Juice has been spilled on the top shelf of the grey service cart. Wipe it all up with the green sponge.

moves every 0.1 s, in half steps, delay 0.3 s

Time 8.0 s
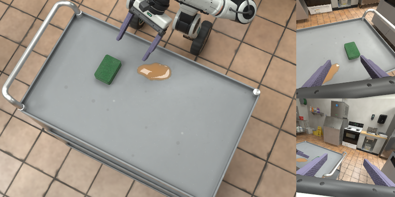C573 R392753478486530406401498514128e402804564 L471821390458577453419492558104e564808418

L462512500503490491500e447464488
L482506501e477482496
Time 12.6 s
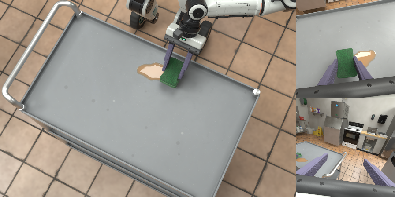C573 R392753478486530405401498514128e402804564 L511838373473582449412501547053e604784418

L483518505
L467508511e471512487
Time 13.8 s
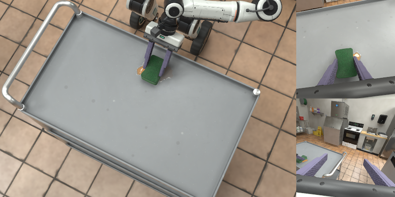C573 R392753478486530405401498514128e402804564 L492842378474582449412501547053e584794413

L456502515
L458502513
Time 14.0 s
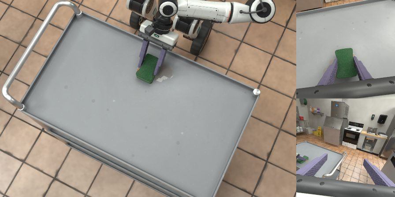C573 R392753478486530405401498514128e402804564 L487842380474582449412501547053e580795412

L458502513
L460500513
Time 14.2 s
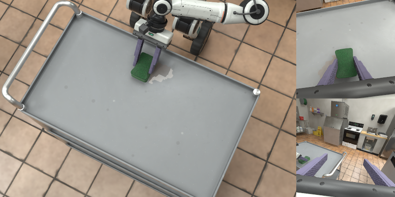C573 R392753478486530405401498514128e402804564 L483842381474582449411501547053e575797411

L467480508
L474460500
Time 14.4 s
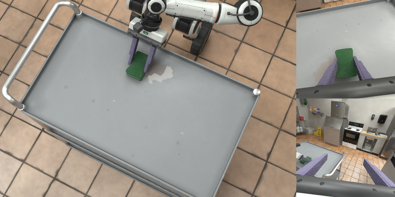C573 R392753478486530405401498514128e402804564 L478842382474582449412501547053e570797411

L460456492
L441466489
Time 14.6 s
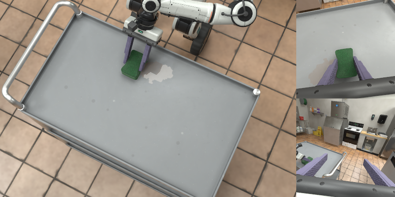C573 R392753478486530405401498514128e402804564 L474841383474582449412501547053e566797411

L427480486
L424492484
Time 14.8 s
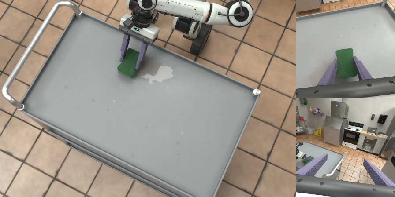C573 R392753478486530405401498514128e402804564 L471836382473582449412500547053e562796410

L433498487
L448498490
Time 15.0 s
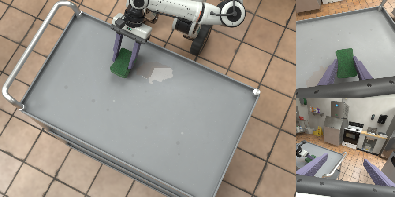C573 R392753478486530406401498514128e402804564 L463833381474582449412501547053e554794409

L473500494
L491500497
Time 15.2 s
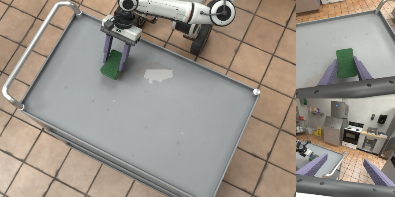C573 R392753478486530406401498514128e402804564 L455833379474582449412501547053e546793410

hold
hold
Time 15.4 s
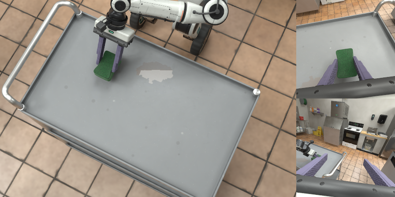C573 R391753478486530406401498514128e402804564 L452833379474582449412501547053e543792410

L500518500
L500536500
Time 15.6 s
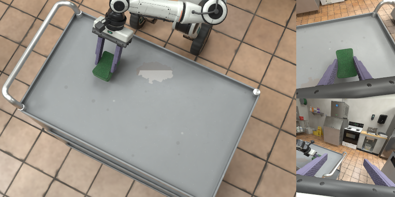C573 R392753478486530405401498514128e402804564 L451833378474582449412501547053e543792410

L500540500e507508503
L500534500500500500537e506498497
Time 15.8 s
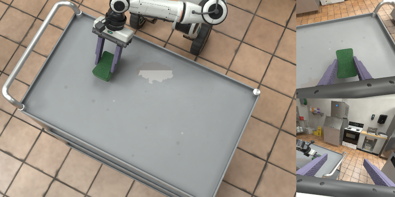C573 R392753478486530405401498514128e402804564 L451834378473582449412500547053e543793411

L500520500e506496497
hold
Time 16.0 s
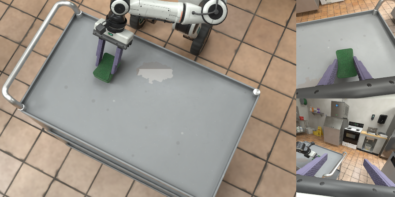C573 R392753478486530405401498514128e402804564 L451839379473582449412500547053e544794411

hold
hold
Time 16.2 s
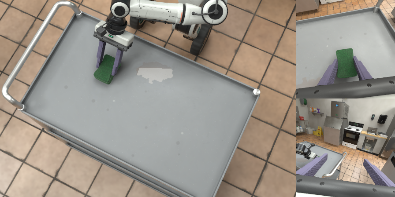C573 R392753478486530405401498514128e402804564 L451841379473582449412501547053e544793411

L500500500
hold
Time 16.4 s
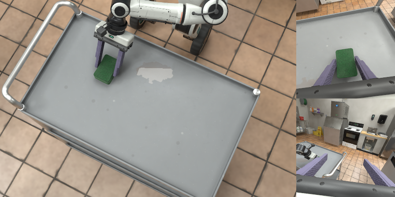C573 R392753478486530405401498514128e402804564 L451842379473582449412501547087e544793411

hold
L503474506
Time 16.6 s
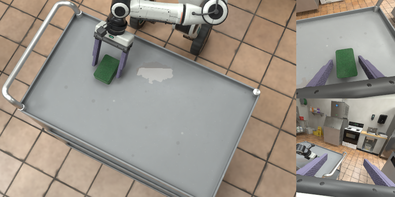C573 R392753478486530405401498514128e402804564 L451842379473582449412501547090e544793411

L506446513500500500538
L511428518
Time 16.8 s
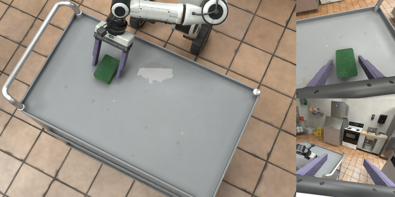C573 R392753478486530405401498514128e402804564 L451842378474582449412501547090e544793411

L514422524
L515418530e502450477
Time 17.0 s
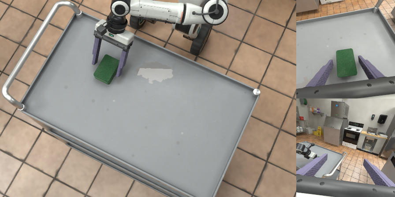C573 R392753478486530405401498514128e402804564 L452834380473582449412500547090e544791410

L518422536e502444477
L519434531e501448482
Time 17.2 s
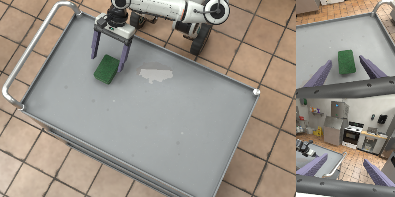C573 R392753478486530405401498514128e402804564 L454827382473582449412500547120e545788408

L514450524e502456486
L508474513e501472492
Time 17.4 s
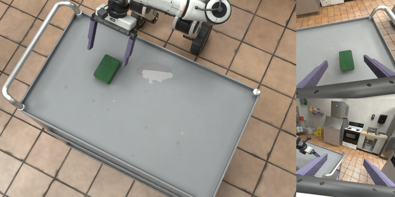C573 R392753478486530405401498514128e402804564 L455818386473582449412500547128e545782406

hold
hold
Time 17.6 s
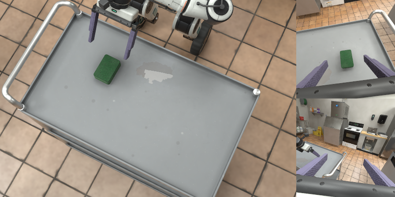C573 R392753478486530405401498514128e402804564 L457813389473582449412500547128e545777404

hold
hold
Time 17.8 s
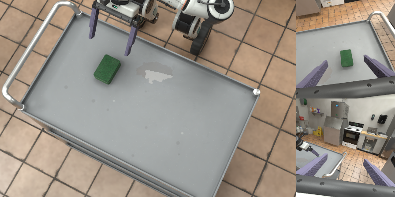C573 R392753478486530405401498514128e402804564 L457812390473582449412500547128e545776404

hold
hold
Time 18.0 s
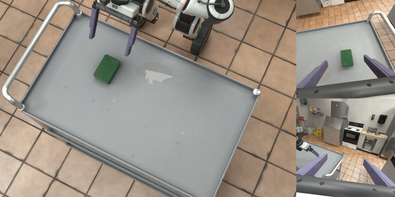C573 R392753478486530405401498514128e402804564 L457812390473582449412501547128e545776404

hold
hold
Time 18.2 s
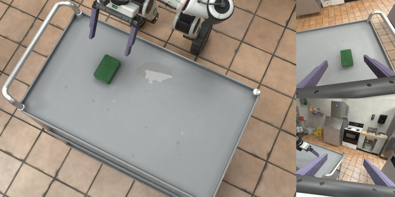C573 R392753478486530405401498514128e402804564 L457812390473582449412501547128e545776404

hold
hold
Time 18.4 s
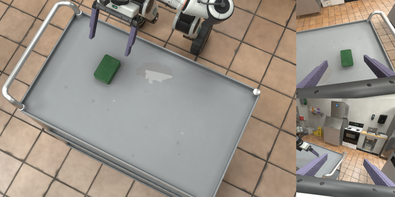C573 R392753478486530405401498514128e402804564 L457812390474582449412501547128e545776404

hold
hold
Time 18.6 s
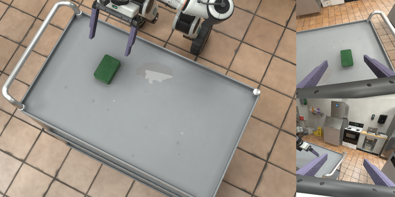C573 R392753478486530405401498514128e402804564 L457812390474582449412501547128e545776404

hold
hold
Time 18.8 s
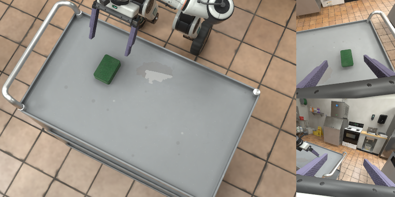C573 R392753478486530405401498514128e402804564 L457812390474582449412501547128e545776404

hold
hold
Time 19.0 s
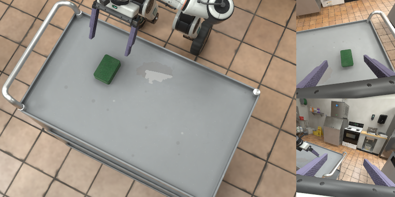C573 R392753478486530405401498514128e402804564 L457812390474582449412501547128e545776404

hold
hold
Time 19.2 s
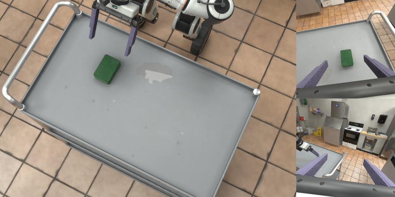C573 R392753478486530405401498514128e402804564 L457812390473582449412501547128e545776404

done
